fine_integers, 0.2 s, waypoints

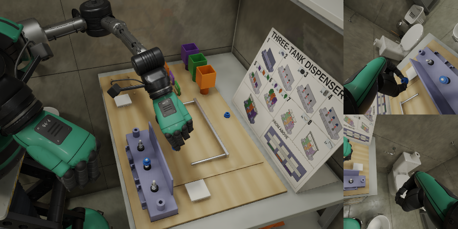R 312 -237 321, 0 1 -100, 90 -44 -1, 0, tips 16 37 123, 18 49 125, 7 44 68, -10 41 61, -22 40 55. L 497 -39 152, 26 5 -96, -18 98 1, 4, tips 15 -33 124, 16 -59 126, 6 -44 65, -10 -42 58, -22 -41 53. Base. Camera 413 -546 729, 10 73 -68, 99 -14 0
31214,-23724,32073,-26556,-16644,0,0,1593,3676,12254,1782,4857,12476,669,4409,6844,-979,4121,6080,-2164,4007,5497,49687,-3898,15188,-2610,28652,441,370,1510,-3273,12430,1571,-5854,12557,605,-4432,6534,-999,-4246,5778,-2157,-4126,5256,0,0,0

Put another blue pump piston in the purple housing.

31245,-23711,32103,-26528,-16589,-172,0,1592,3913,12224,1702,4981,12473,666,4409,6870,-989,4019,6182,-2135,3976,5532,45837,-7012,15852,-2278,28850,390,0,1663,-4014,12245,1673,-5143,12346,598,-4423,6509,-968,-4205,5836,-2124,-4128,5247,43,-7,-5
